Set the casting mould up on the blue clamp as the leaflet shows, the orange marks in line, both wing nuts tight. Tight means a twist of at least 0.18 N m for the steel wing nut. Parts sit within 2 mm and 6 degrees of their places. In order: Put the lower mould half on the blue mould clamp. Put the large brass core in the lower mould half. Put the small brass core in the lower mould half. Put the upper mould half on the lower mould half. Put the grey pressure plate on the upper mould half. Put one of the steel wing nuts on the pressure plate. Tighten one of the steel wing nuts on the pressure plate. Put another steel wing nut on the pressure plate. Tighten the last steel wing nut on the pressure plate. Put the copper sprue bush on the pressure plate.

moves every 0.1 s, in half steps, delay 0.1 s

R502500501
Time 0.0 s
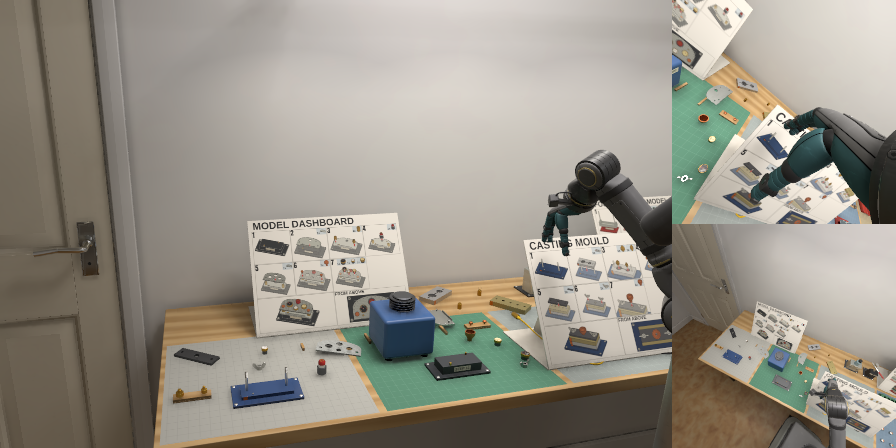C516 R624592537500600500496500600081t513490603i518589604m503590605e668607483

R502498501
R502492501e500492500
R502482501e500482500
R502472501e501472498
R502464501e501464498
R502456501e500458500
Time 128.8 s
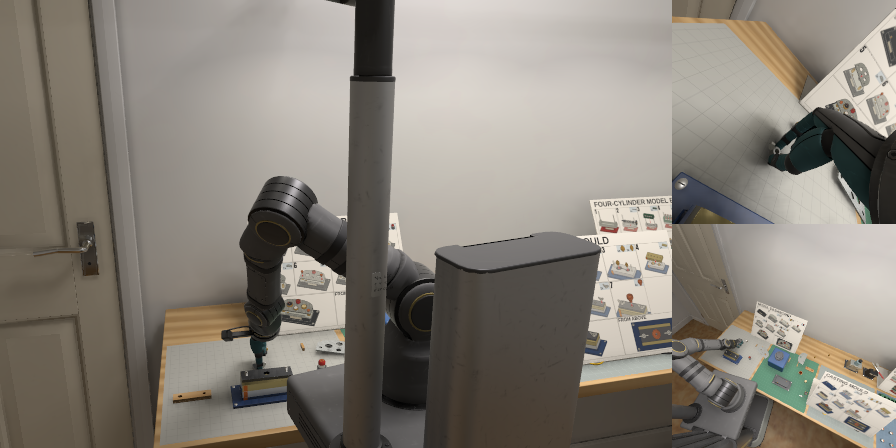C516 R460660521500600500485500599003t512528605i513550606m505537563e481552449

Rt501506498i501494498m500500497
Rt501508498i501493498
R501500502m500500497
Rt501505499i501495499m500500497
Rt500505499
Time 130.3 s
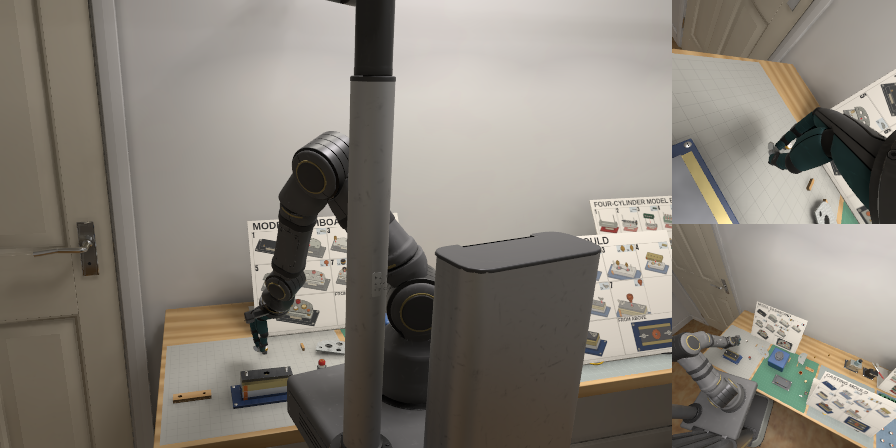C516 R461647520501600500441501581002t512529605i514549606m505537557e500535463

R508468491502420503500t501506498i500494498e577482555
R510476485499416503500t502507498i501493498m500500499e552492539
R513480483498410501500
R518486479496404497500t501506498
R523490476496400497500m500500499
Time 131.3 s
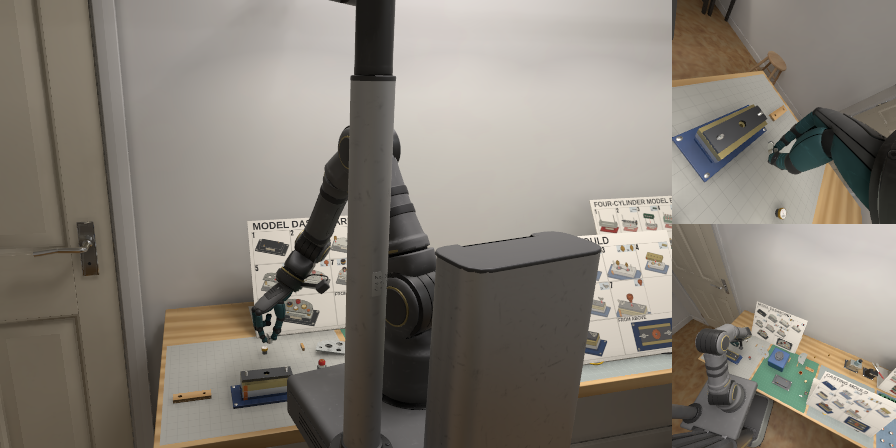C516 R467638512499600501414500449002t513529605i514549606m505537556e514533482

R524500473499396498500
R523502471499396498500
R524502470499396498500
R525508467499396498500
R528512464499396498500
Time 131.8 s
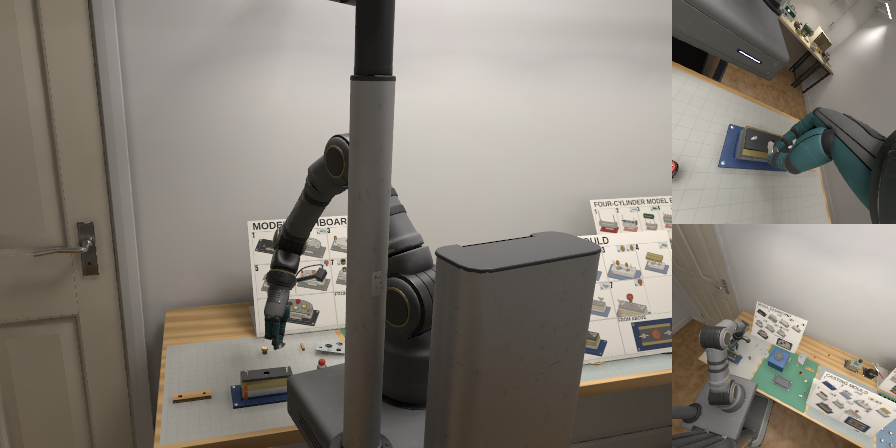C516 R472638506499600501479501402002t513529605i514549606m505537556e508537485

R523522471499412498500e460514481
R516532479499436498500e457518481
R508530491499464498500t500505499i500494498e464516486
Ri500495498
Rm500500501
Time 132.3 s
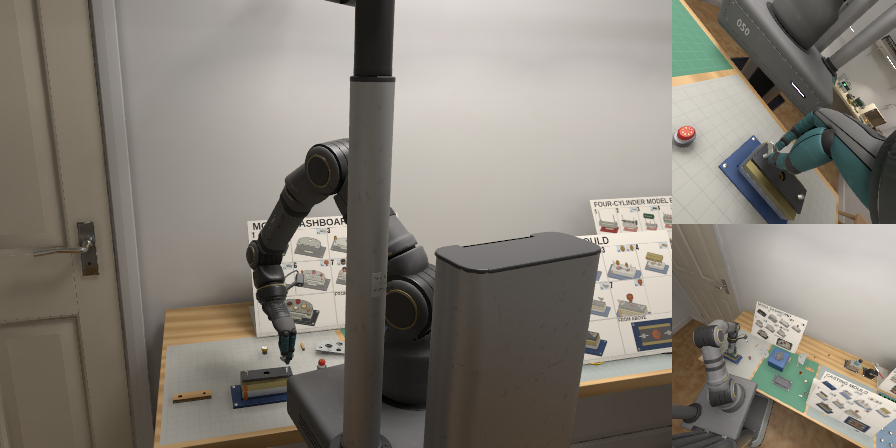C516 R477643500500600500540500408002t513529605i513549606m505537556e500541482

hold
R501500502500500500500
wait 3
R500500500
R497504499
R496508497e487506493
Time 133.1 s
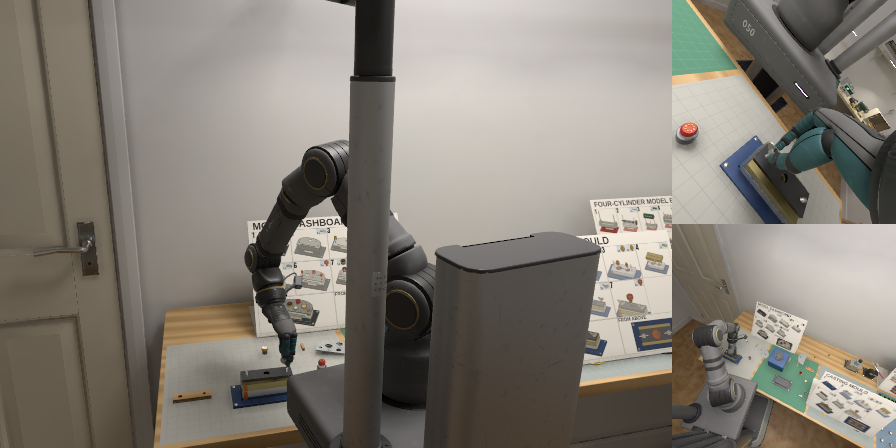C516 R477644500500600500541500409002t513529605i513549606m505537557e500541482

R497508499e486506492
R500508500e486506492
R501508502e490504494
R501508502e489504492
R501506502e489504492
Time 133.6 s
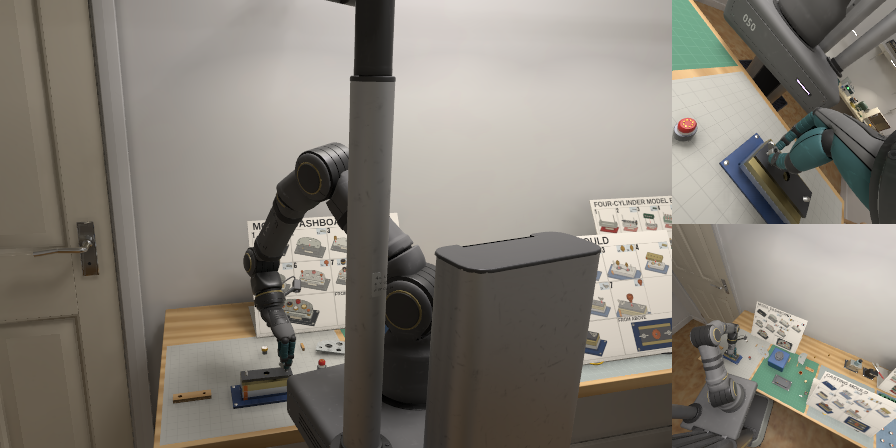C516 R476646499500600500541500409002t513529605i513549606m505537557e497542481

R501504502e489504492
R503504501e492504493
Re494504494
R501502502
hold
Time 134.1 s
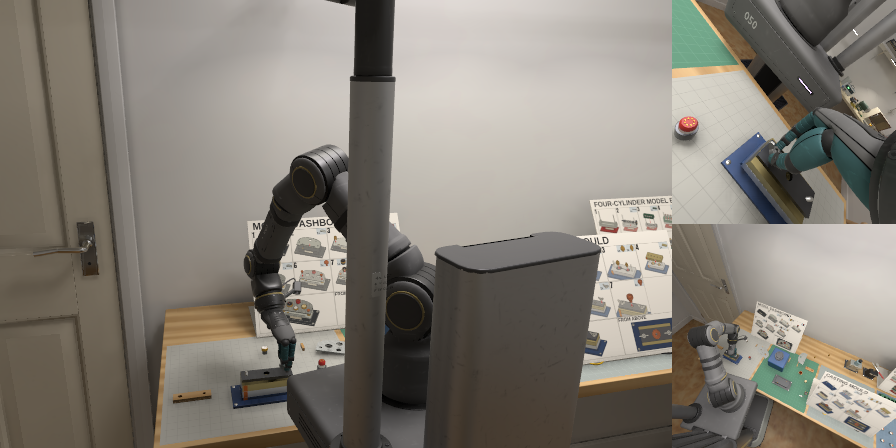C516 R476647499500600500541500409002t513529605i513549605m505537557e495543479

hold
Rt500504499i500497499
Rt500501500i500499500
Rt500499500i500501500
Rt500498500i500501500
Rt500498500i500502500
Rt500497500i500503500
Rt500494500i499507500m500500501
Rt500492500i499508500m500499503
Rm500499503
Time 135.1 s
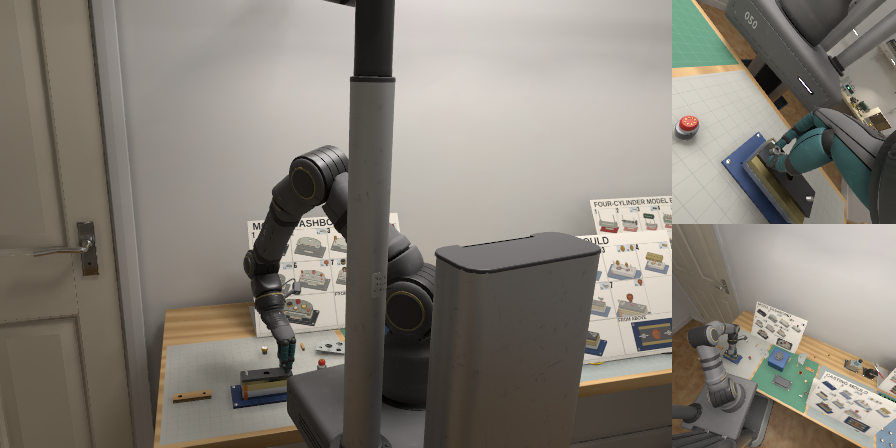C516 R476647499500600500541500409008t513525605i513553606m506537557e495544479

Rm500499503
Rm500500502
Rm500500502
hold
Rm500501501
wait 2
R497498499
R488494495e491500489
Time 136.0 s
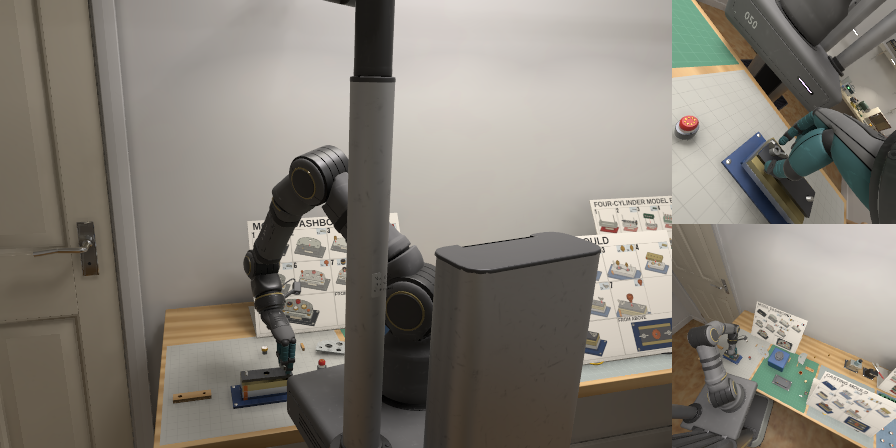C516 R476647499500600500541500409017t512518605i512560606m506537562e495544479

R475490496e484504484
R466492505
R464496518
R473500534
R485500543e481526511
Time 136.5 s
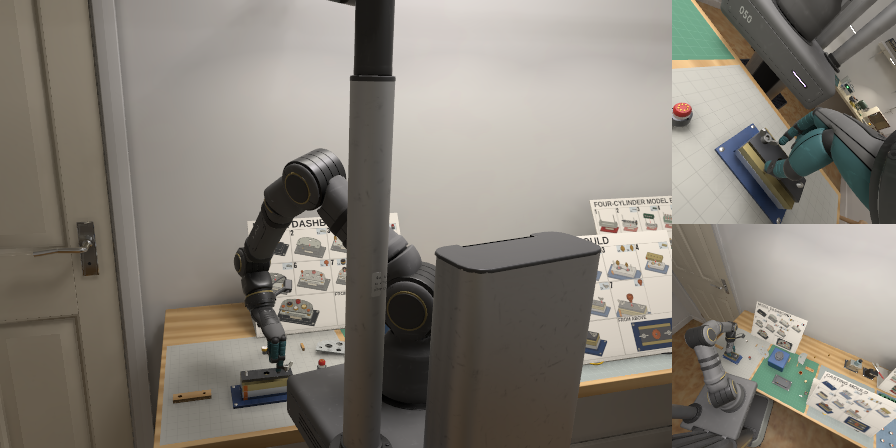C516 R470646500500600500541500409017t512518605i512560606m506537562e491546478

R506500543e485520506
R521500537
R534500524
R539498512
R537498500
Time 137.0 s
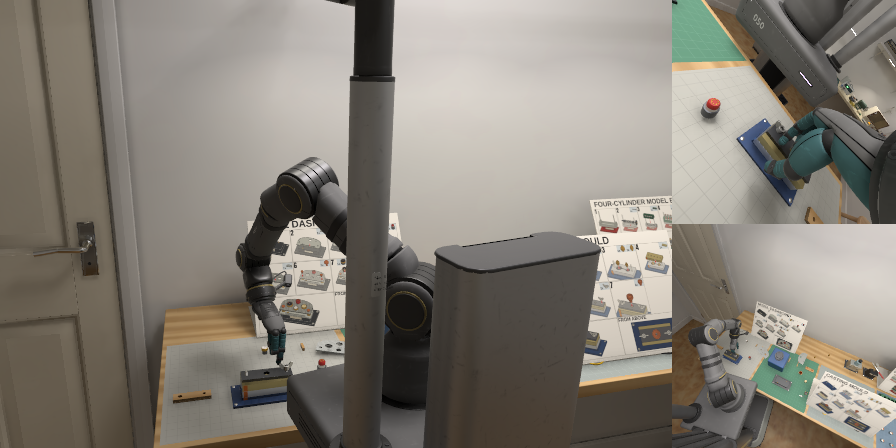C516 R471646508500600500541500409017t512518605i512560606m506537562e489549480

R532498491
R525500484
R519500478
R510500474i500503500
R499500473
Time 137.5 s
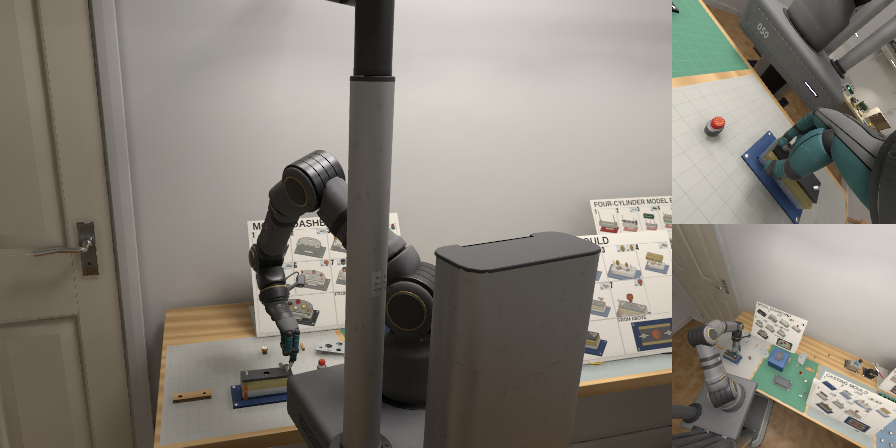C516 R478646506500600500541500409016t512518605i512557605m506537562e492546479

R488500479i500505500
R482500485
R479498491i500505500
R476498495
R476500502
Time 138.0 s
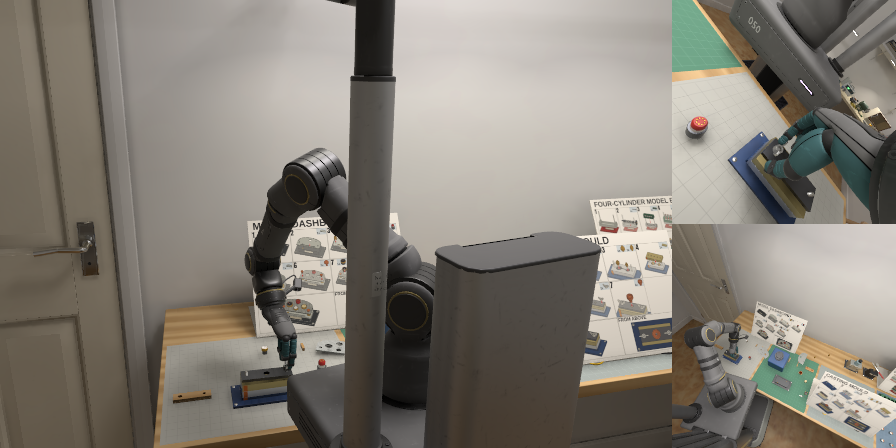C516 R476646502500600500541500409017t512518605i513560605m506537562e492545477

R478500510i499501500
R483500519
R489500525i499497500
R498500529
R507500528i499494500
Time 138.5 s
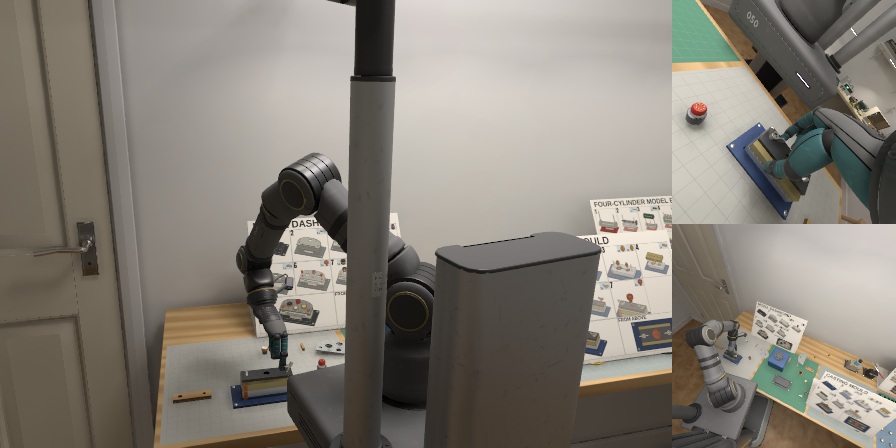C516 R471646504500600500541500409021t512518605i513566605m506537562e490547478

R516500525i500492500
R525500520i501490500
R534500511
R537500500i501493499
R532500487i501496499
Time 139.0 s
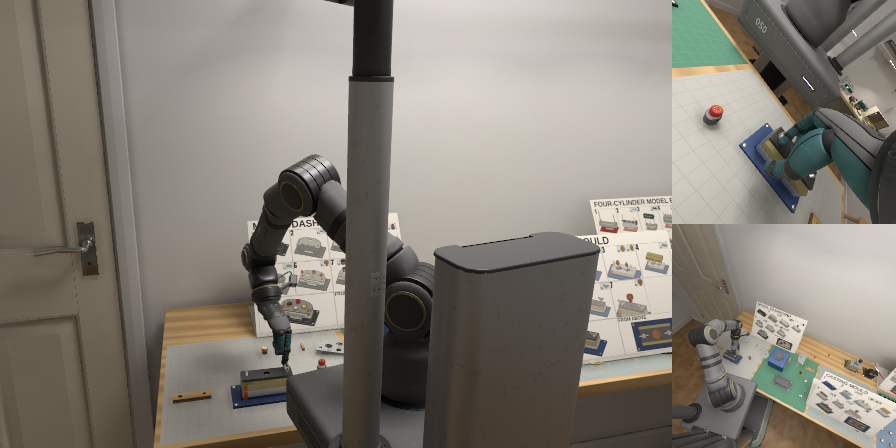C516 R474646508500600500541500409017t512518605i512559606m506537562e490548480

R521500477
R510500474i500503500
R500500475i500505501
R488500479i500507501
R482500485i500508501
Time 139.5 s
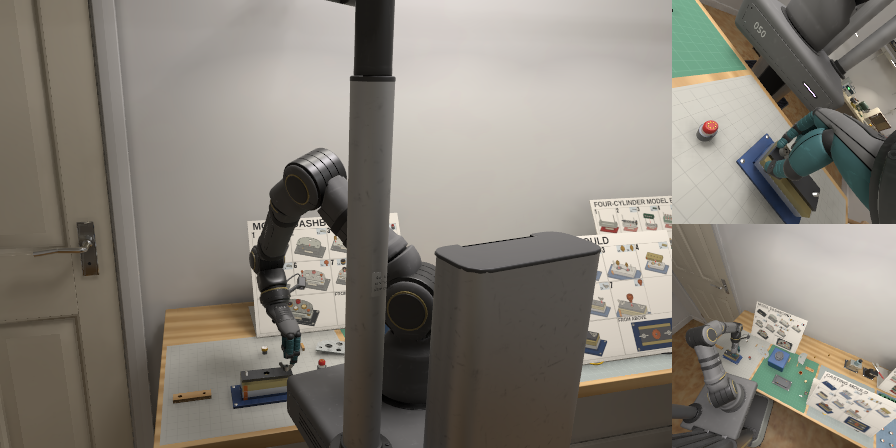C516 R478646504500600500541500409014t513518605i513553604m506537562e492545478

R478500489i499509501
R476500495i499508501
R473500501i498506501
R475500509
R481500520
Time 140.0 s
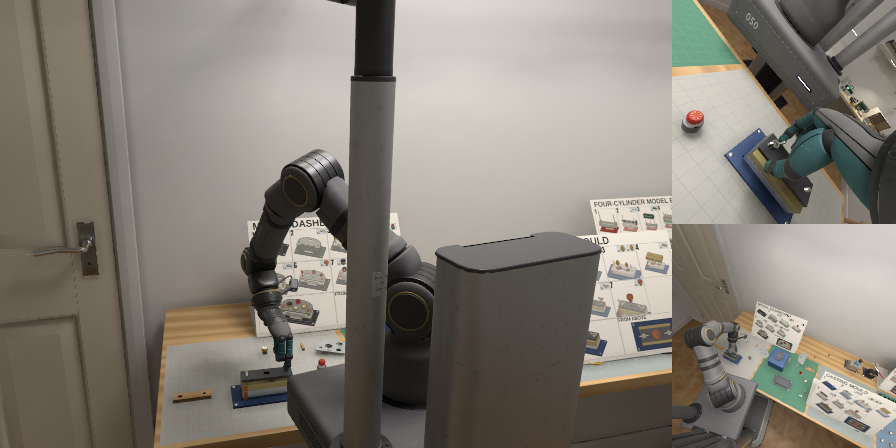C516 R474646501500600500542500409020t513518605i513564606m506537562e491546477

R489500525i499497500
R500500528i499495500
R509500527i500493499
R519500526i501491499
R527500519i502491499
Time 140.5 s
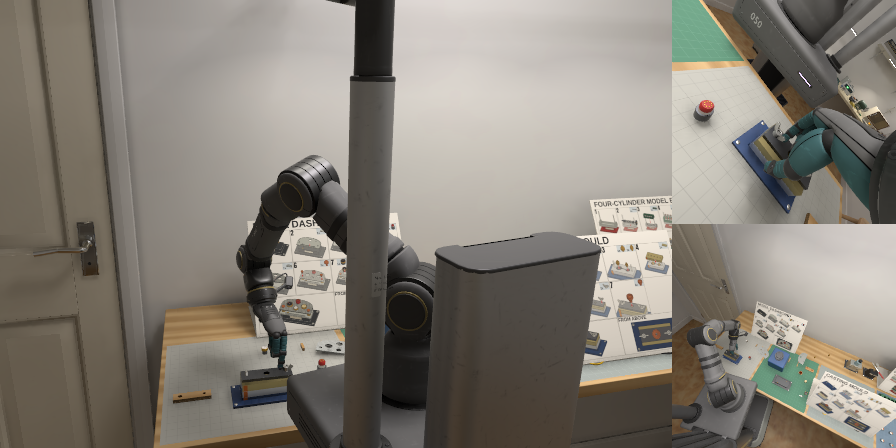C516 R471646506500600500541500409021t512518605i511566606m506537562e489548479

R534500511i502491499
R534500499
R530500488
R519500478
R510500474i500503501
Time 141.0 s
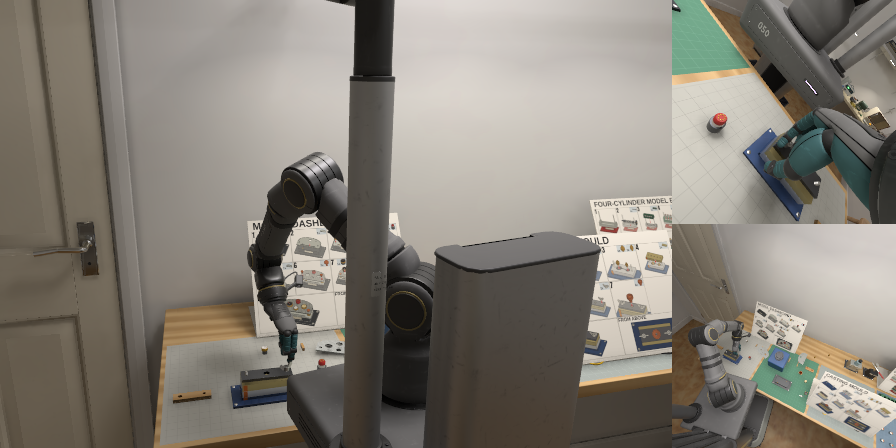C516 R477646507500600500541500409015t512518605i513554604m506537562e491547480

R500500472i500505501
R490500478i499507501
R482500485i499508501
R478500489i499508501
R476500495i499507501
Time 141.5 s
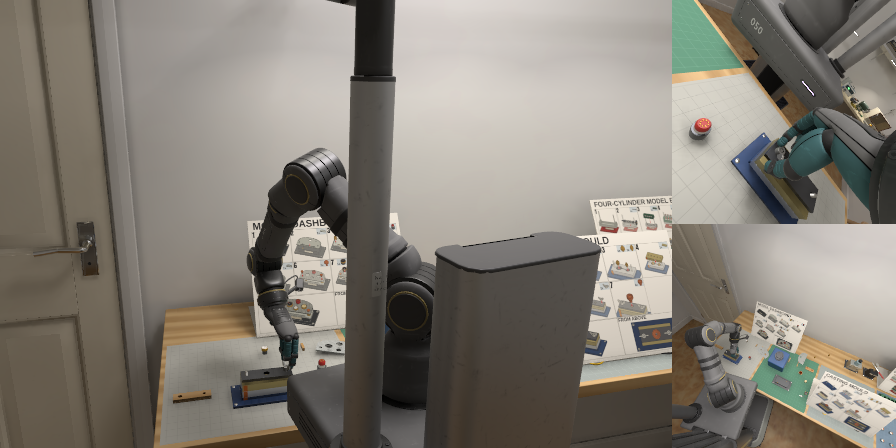C516 R477646502500600500541500409016t513518605i514556605m506537562e492545477

R474500503
R476500511
R480500518
R488500523i499497500
R500500528i499495500
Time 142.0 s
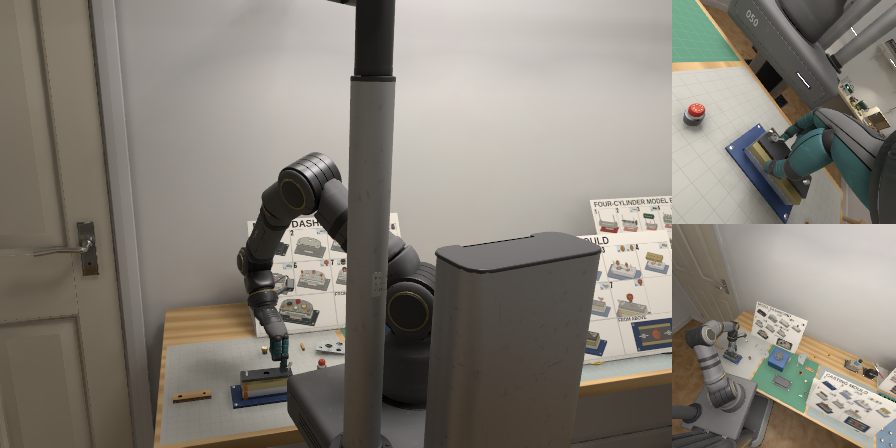C516 R472647503500600500542500409020t513518605i513566606m506537562e490547478

R508500530i499494499
R519500526i500492499
R527500519i501491499
R534500508i502491499
R536500498
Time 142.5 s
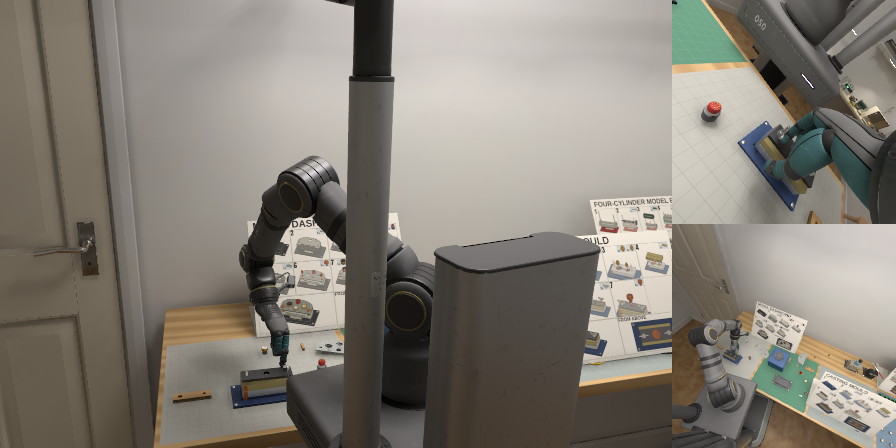C516 R473647508500600500541500409019t512518605i512562605m506537562e490549480

R530500488
R520500479
R510500474i500503501
R499500473i500505501
R489500476i500506501
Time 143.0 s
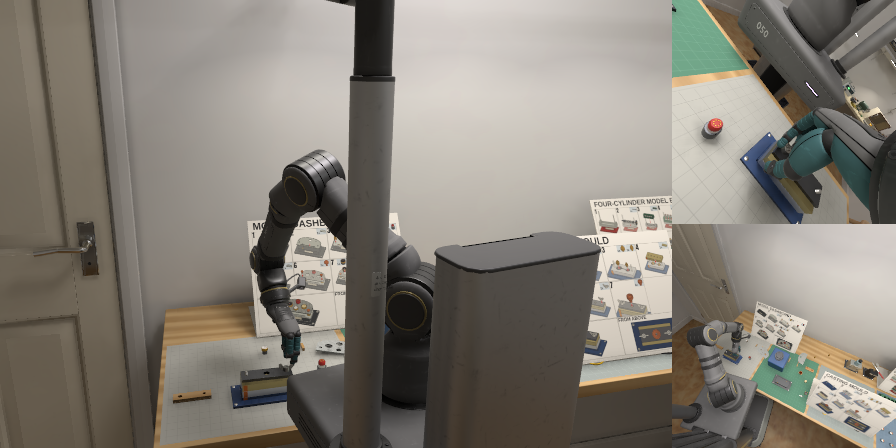C516 R478647505500600500541500409014t512518605i513553604m506537562e492546478

R482500485i499507501
R478500489i499508501
R476500495
R474500503i498505501
R478500510
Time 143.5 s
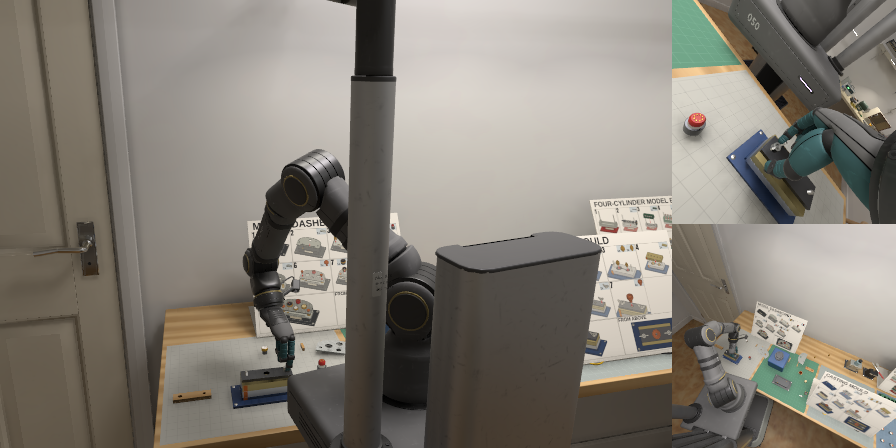C516 R475647501500600500542500409018t513518605i513561605m506537562e491546477

R481500520
R488500520i499497500
R493500516i500495499
Ri500494499
Ri501493499
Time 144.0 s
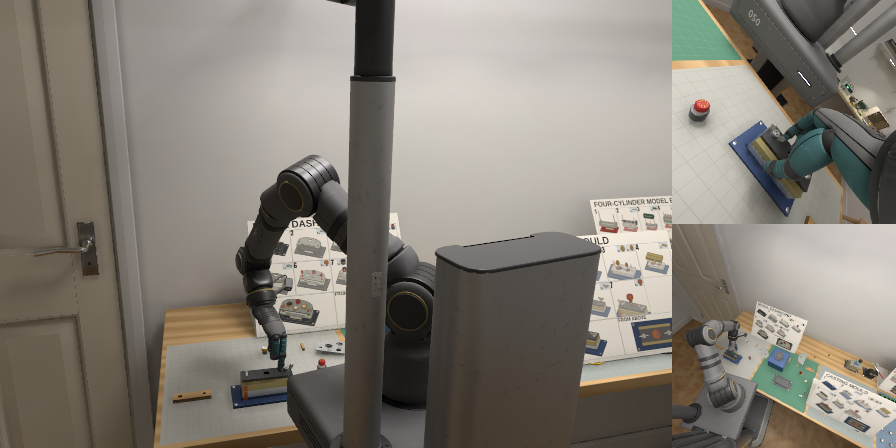C516 R471647504500600500541500409021t513518605i512566606m506537562e489548478

Ri501493499
Ri501493499
Ri501493499
R503498505i501493499
R505498509
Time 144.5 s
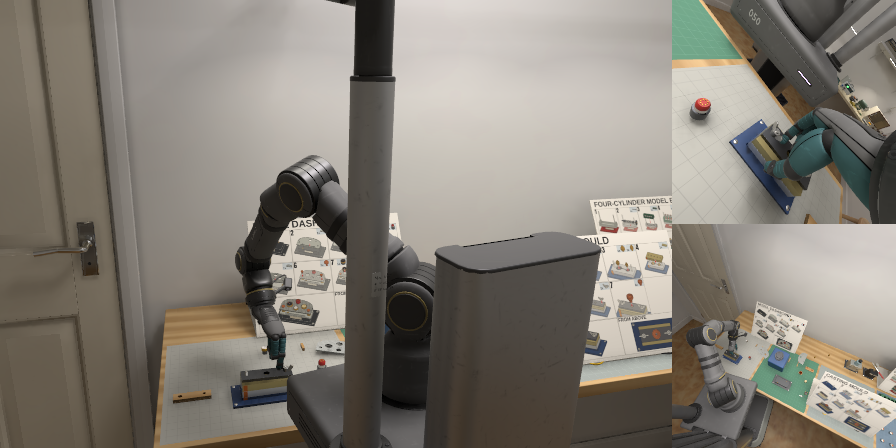C516 R471647504500600500541500409019t512518605i512562605m506537562e489548478

R509498511i501494499
R510500513
R511500515
R512500514
R514498513i501496500
